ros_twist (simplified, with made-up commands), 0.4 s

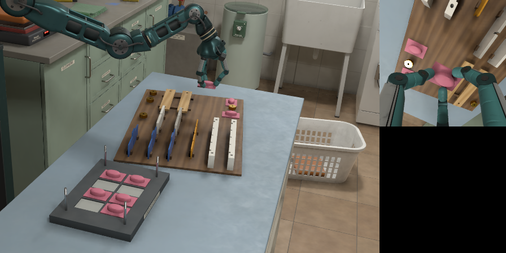R 646 259 133, 0 0 -100, -99 -12 0, 39, tips 0 -26 152, 25 14 153, -25 14 153. Base. Camera 1020 -1452 800, -22 87 -44, 96 28 8

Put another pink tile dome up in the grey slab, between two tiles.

twist: {linear: {x: 0.000, y: 0.000, z: 0.000}, angular: {x: 0.00, y: 0.00, z: 0.00}}
gripper: {position: 0.024}
thumb: {thumb_x: 0.000, thumb_y: 0.000, thumb_z: 0.000}
index: {index_x: 0.000, index_y: 0.000, index_z: 0.000}
middle: {middle_x: 0.000, middle_y: 0.000, middle_z: 0.000}
cmd_vel: {linear: {x: 0.007, y: 0.000}, angular: {z: 0.067}}
